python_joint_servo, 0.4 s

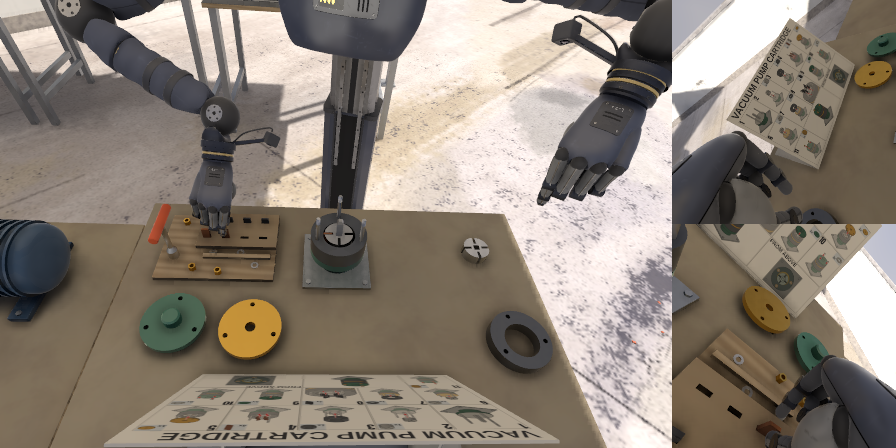R joints 52 52 -101 122 2 -63 82, 419 -166 897, 9 -7 -99, 97 25 7, 6, tips 15 32 125, 16 62 125, 7 44 74, -10 40 66, -21 39 60. L joints 120 98 -115 125 87 -58 3, 420 370 1150, 1 0 -100, -91 42 -1, 5, tips 15 -32 125, 15 -61 126, 7 -44 74, -10 -40 66, -21 -39 59. Torso joints 837. Base. Camera 864 145 1490, -65 -11 -75, -23 97 6
right.servo_j([0.908, 0.912, -1.760, 2.127, 0.036, -1.106, 1.429])
right.gripper.move(0.006)
right.move_thumb(0.015, 0.032, 0.125)
right.move_index(0.016, 0.062, 0.125)
right.move_middle(0.007, 0.044, 0.074)
right.move_ring(-0.010, 0.040, 0.066)
right.move_little(-0.021, 0.039, 0.060)
left.servo_j([2.086, 1.716, -2.015, 2.188, 1.510, -1.016, 0.060])
left.gripper.move(0.005)
left.move_thumb(0.015, -0.032, 0.125)
left.move_index(0.015, -0.061, 0.126)
left.move_middle(0.007, -0.044, 0.074)
left.move_ring(-0.010, -0.040, 0.066)
left.move_little(-0.021, -0.039, 0.059)
torso.move(0.837)
base.move(0.000, 0.000, 0.000)

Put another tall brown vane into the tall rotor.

right.servo_j([0.889, 0.901, -1.761, 2.103, 0.014, -1.093, 1.439])
right.gripper.move(0.005)
right.move_index(0.015, 0.062, 0.126)
right.move_middle(0.006, 0.044, 0.074)
right.move_ring(-0.010, 0.041, 0.066)
left.move_thumb(0.015, -0.032, 0.124)
left.move_index(0.015, -0.061, 0.125)
